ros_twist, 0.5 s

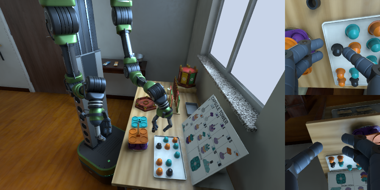R 416 -348 201, 19 8 -98, -41 91 0, 31, tips 0 -25 145, 12 23 146, -12 23 146. L 576 -71 100, -5 -13 -99, 97 24 -8, 30, tips 0 25 145, 12 -23 146, -12 -23 147. Base. Camera 809 -675 722, -44 73 -53, 85 53 3

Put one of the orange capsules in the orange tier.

right_twist: {linear: {x: 0.000, y: 0.000, z: 0.000}, angular: {x: 0.00, y: 0.00, z: 0.00}}
right_gripper: {position: 0.031}
right_thumb: {thumb_x: 0.000, thumb_y: 0.000, thumb_z: 0.000}
right_index: {index_x: 0.000, index_y: 0.000, index_z: 0.000}
right_middle: {middle_x: 0.000, middle_y: 0.000, middle_z: 0.000}
left_twist: {linear: {x: 0.141, y: 0.060, z: -0.043}, angular: {x: 0.19, y: -0.09, z: -0.49}}
left_gripper: {position: 0.030}
left_thumb: {thumb_x: 0.000, thumb_y: 0.000, thumb_z: 0.000}
left_index: {index_x: 0.000, index_y: 0.000, index_z: 0.000}
left_middle: {middle_x: 0.000, middle_y: 0.000, middle_z: 0.000}
cmd_vel: {linear: {x: 0.000, y: 0.000}, angular: {z: 0.000}}
